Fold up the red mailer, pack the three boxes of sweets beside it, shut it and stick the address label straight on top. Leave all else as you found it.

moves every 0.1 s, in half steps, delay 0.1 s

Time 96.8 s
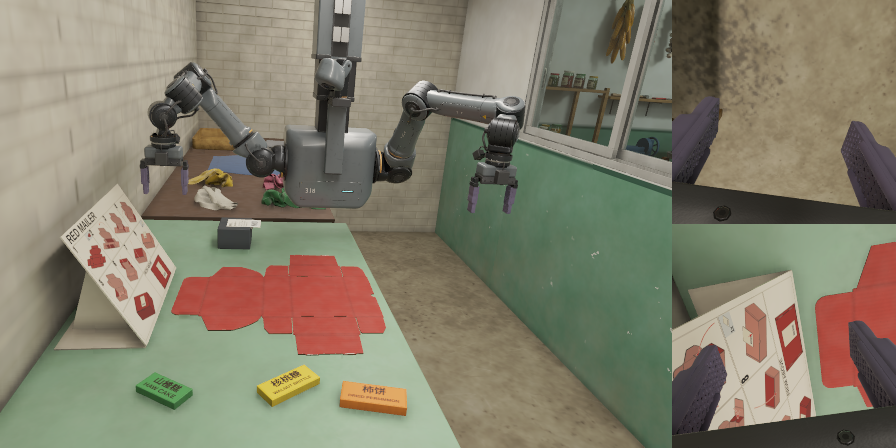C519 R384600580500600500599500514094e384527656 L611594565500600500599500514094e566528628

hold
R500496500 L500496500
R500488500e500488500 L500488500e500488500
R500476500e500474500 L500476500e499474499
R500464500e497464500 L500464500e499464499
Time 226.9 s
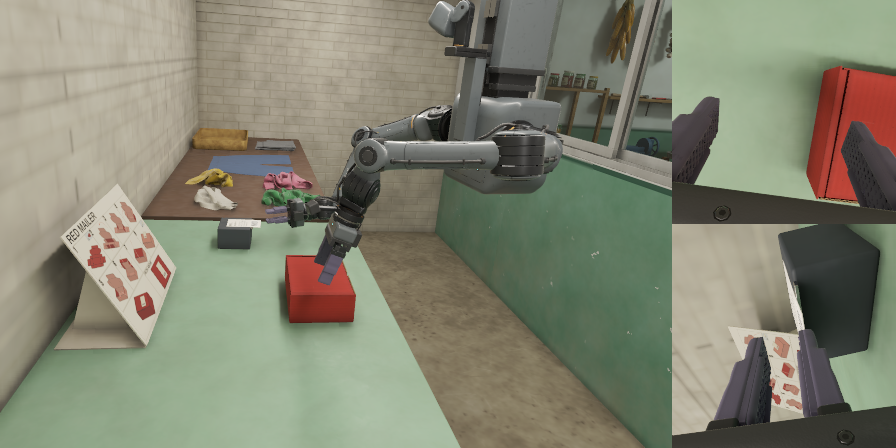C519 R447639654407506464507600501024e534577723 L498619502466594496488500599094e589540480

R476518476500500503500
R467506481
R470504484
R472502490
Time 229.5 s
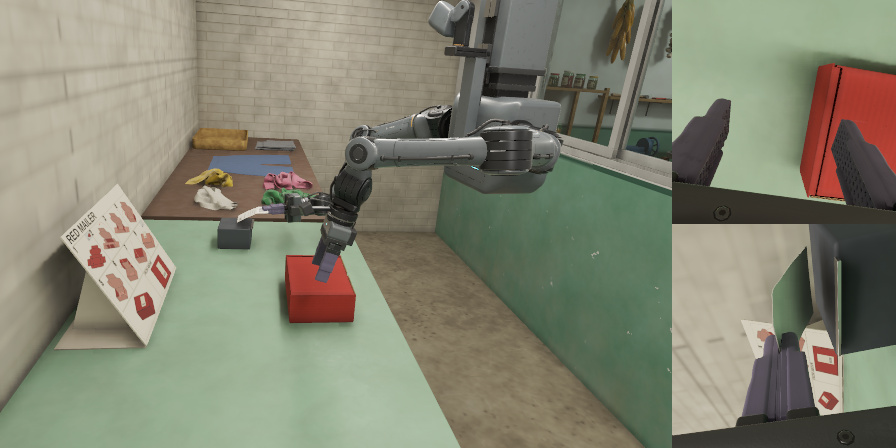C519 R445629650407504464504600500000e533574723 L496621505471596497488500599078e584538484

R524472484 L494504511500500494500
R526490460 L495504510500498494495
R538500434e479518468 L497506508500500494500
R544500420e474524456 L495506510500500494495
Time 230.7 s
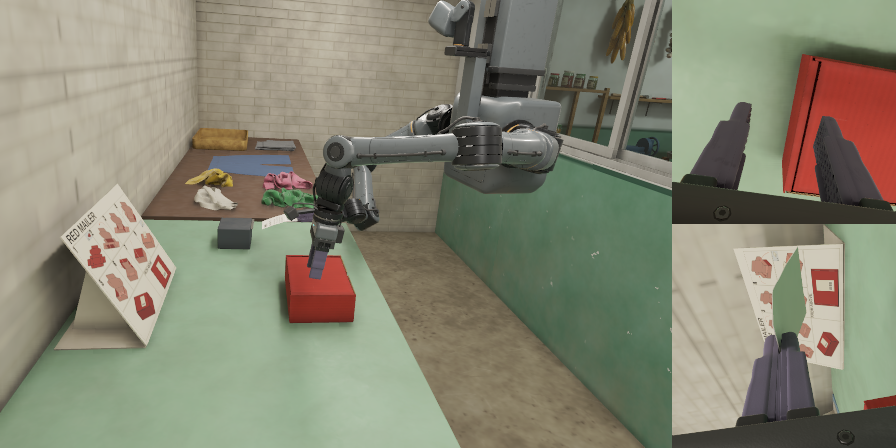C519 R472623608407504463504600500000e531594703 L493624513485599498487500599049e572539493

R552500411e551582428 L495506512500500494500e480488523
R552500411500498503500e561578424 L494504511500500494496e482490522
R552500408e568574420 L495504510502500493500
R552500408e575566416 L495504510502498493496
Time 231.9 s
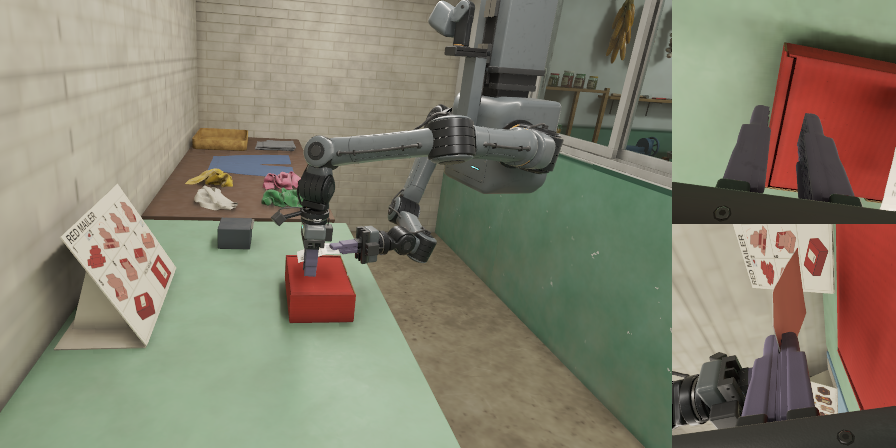C519 R504625553408503462503600501000e568626652 L490628519498600500487500599024e561538506

R501528499 L497502505500500497500e492502512
hold
hold
hold
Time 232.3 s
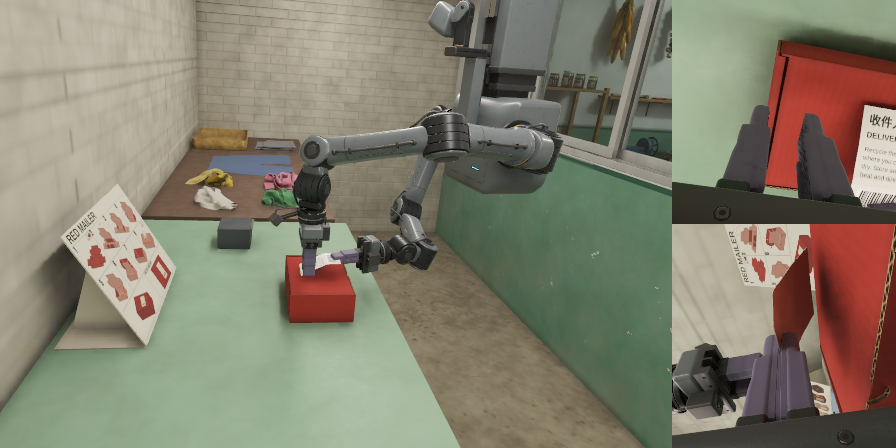C519 R505631551408503461503600501000e569626651 L490628521500600500487500599024e559538509

hold
hold
R500512500501500489500 L498504518
R500526500503500479500 L495508542
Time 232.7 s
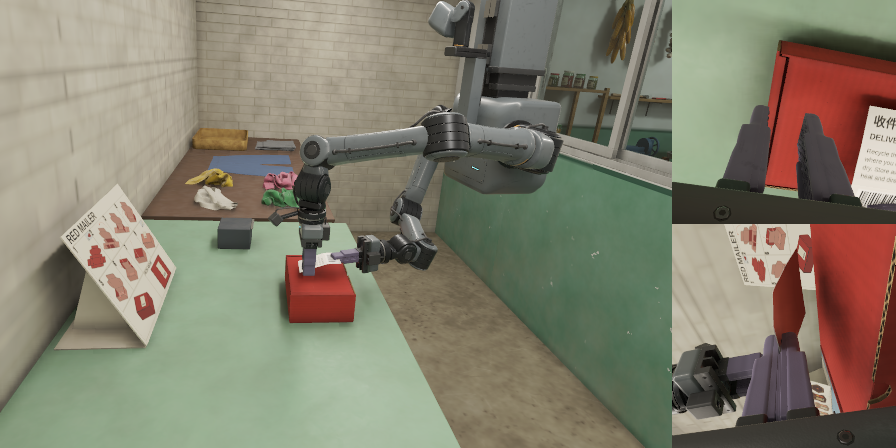C519 R504631551408503461503600501000e569626651 L490628521500600500487500599024e559538509

R501530501504500478500 L491512567
R501526501503500479500 L490514582
R500516500 L490514584e475498550
R500506500502500496500 L489514580e476498551
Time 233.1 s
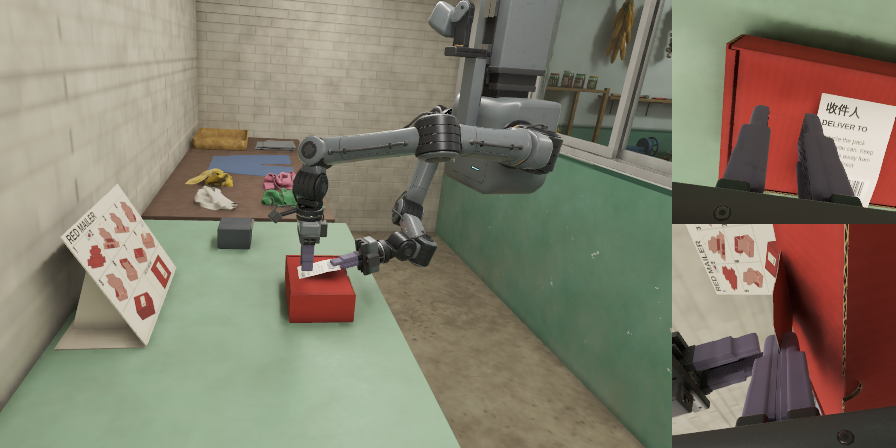C519 R505636552410518461519598502000e571627652 L488630534500600500487500599024e556540515

L492518563e482508537
L495528545e487516528
L497534524
L500538508
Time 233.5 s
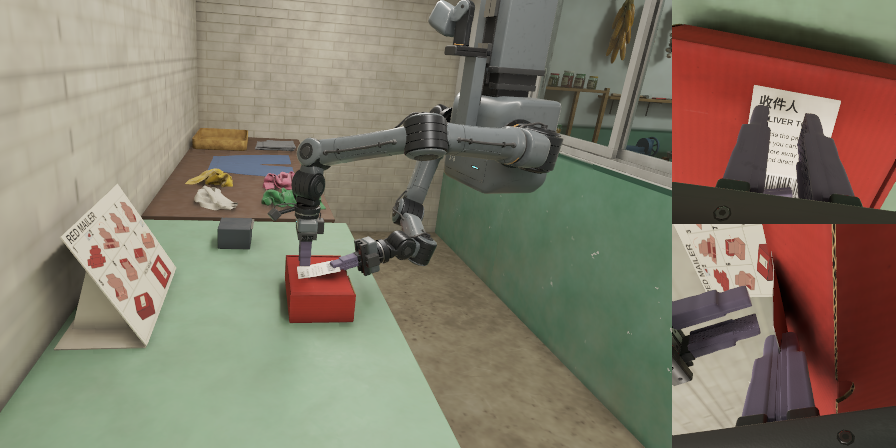C519 R505637551410520462520598503000e571627652 L486635548500600500486500599024e551541524

L500530500
L501520499
L499512499
L499512499
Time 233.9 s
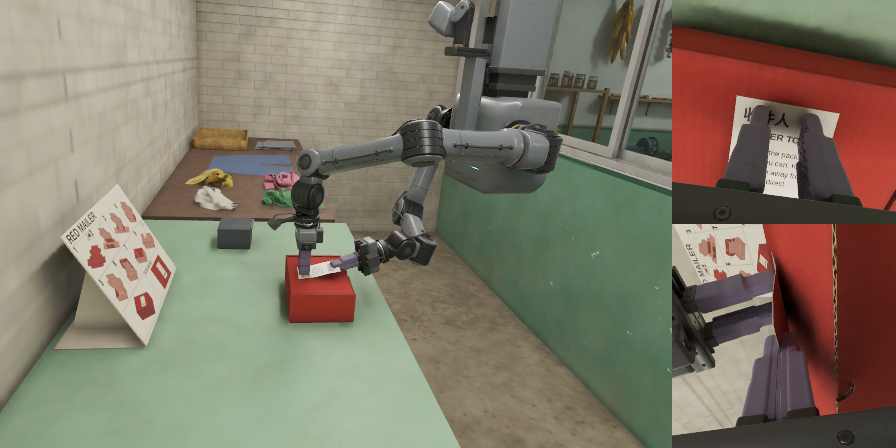C519 R505637552410520462520598503000e571627652 L486641549500600500487500599024e550545525

hold
hold
hold
R501500499500500500512
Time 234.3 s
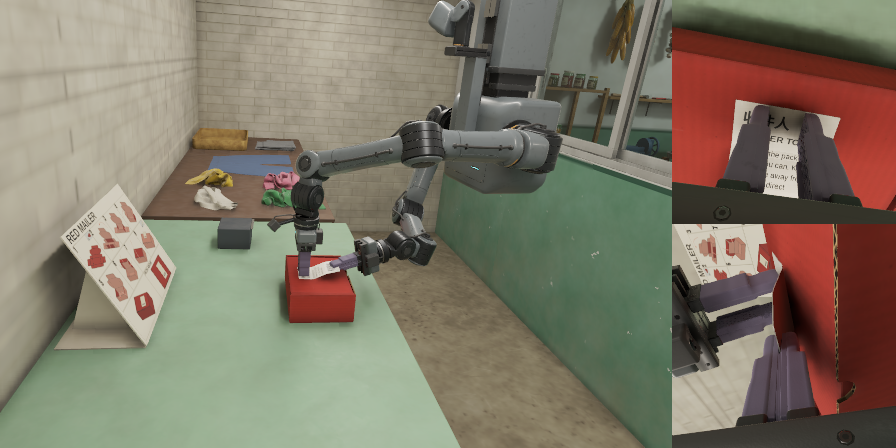C519 R504637551410520462520598503000e571627652 L486642549500600500486500599024e550545525

hold
hold
hold
hold
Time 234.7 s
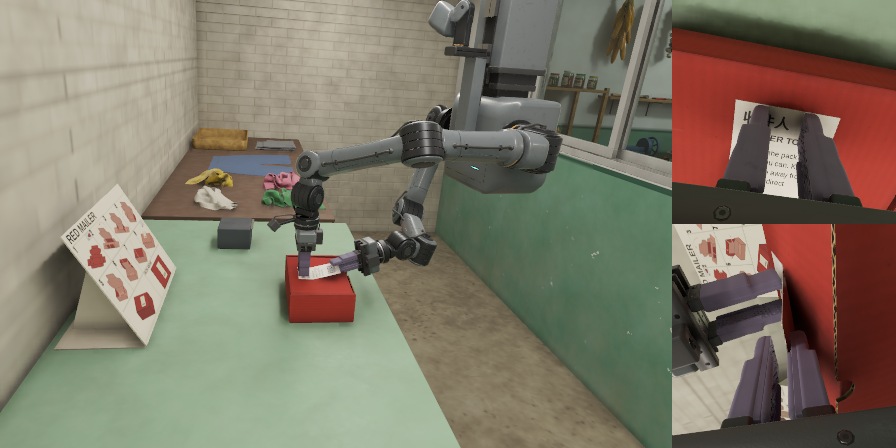C519 R505637551410520462520598503012e571627652 L486642549500600500487500599024e550545525

hold
R507500502
R518500502
R528502504
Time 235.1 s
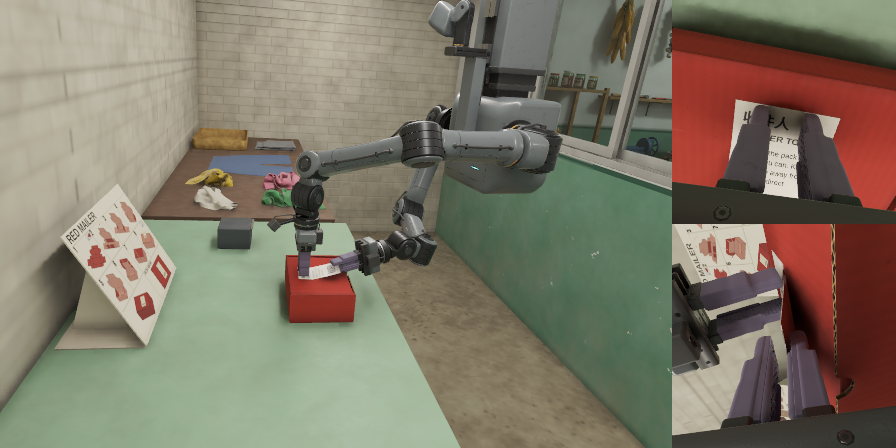C519 R506637551410520462520598503012e571627652 L486642549500600500487500599024e550545525

R528500504
R528500504
R528500504
R521500503e520504501
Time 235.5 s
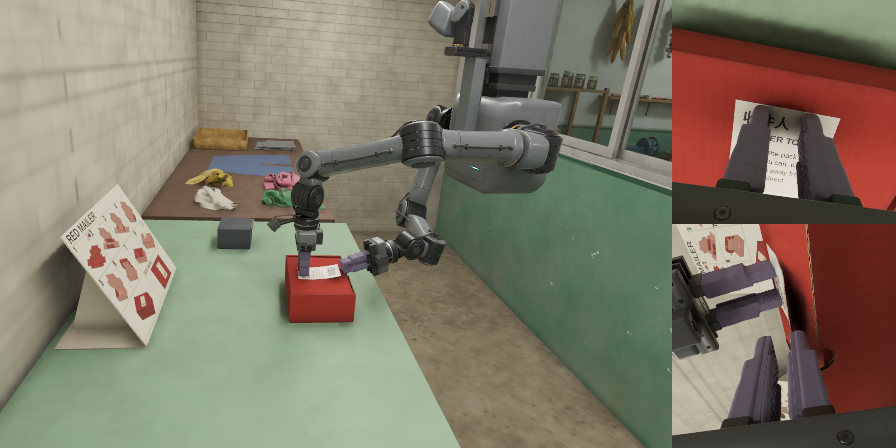C519 R512637552410520461521598503012e574628652 L486642549500600500487500599024e550545525

R510500502
hold
hold
hold
R497498521500498497500 L506492500
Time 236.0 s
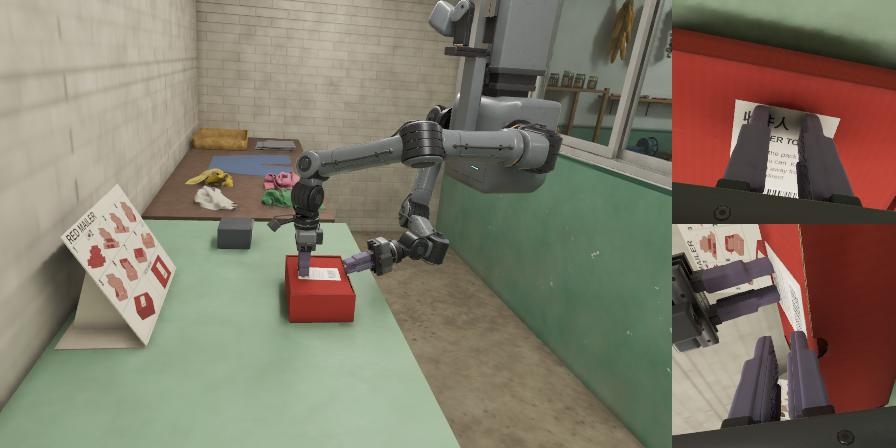C519 R514637553410520462520598503012e577628652 L486642549500600500487500599024e550545525

R493494544 L513478502
R489490566500496497500 L529472506
R489488577500496494500 L546480507
R487488584500496494500 L544502507
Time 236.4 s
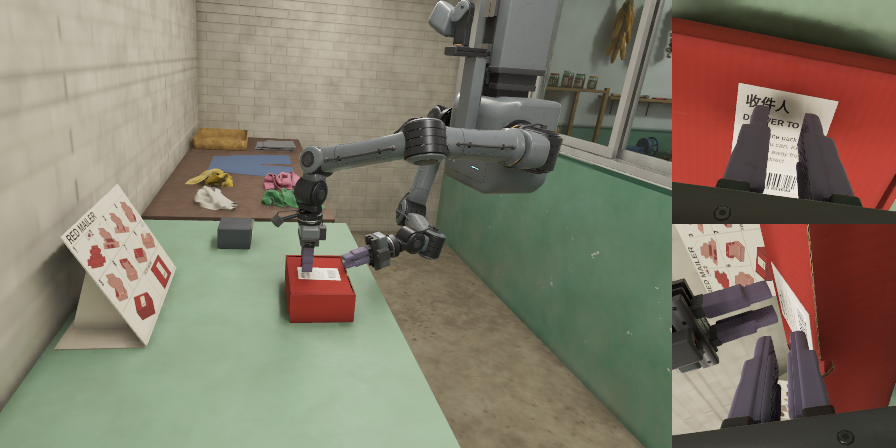C519 R512635561411522460522597503012e575630662 L489638549500600500487500599024e552542521

R484488581500494494505e475492592 L530518503
R472488576502494493500e468486588 L515520502
R461486570503496492517e466478582 L504516502
R450488561502496490500 L499514499
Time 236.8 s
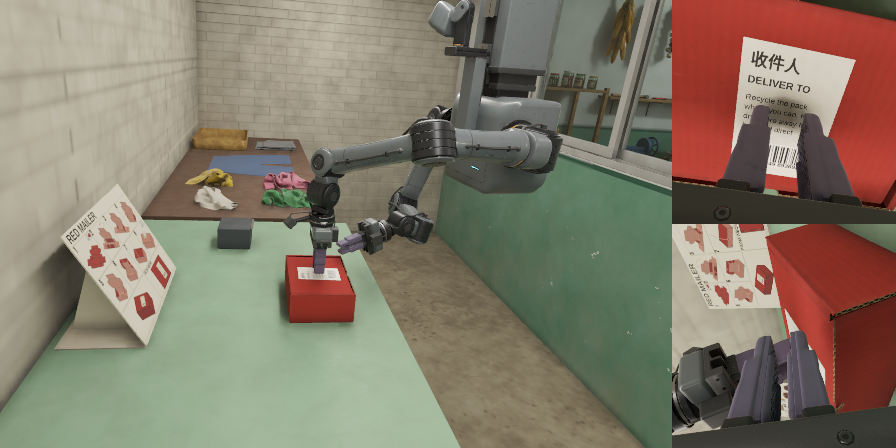C519 R508633579414527457527596505012e570628682 L496640550500600500487500599024e555543516

R442490555502496487529 L499514499
R435488553502496487500
R432488550502496487517 L501504501
R432490550504496486500 L504490502
